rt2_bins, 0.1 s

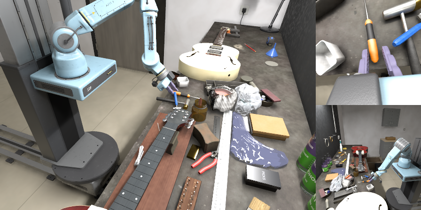R 552 153 798, 70 0 -72, -2 -100 -2, 30. Base. Camera 781 -721 1358, -28 76 -59, 93 36 2

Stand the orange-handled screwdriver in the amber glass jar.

0 128 128 128 128 128 128 149 128 128 128
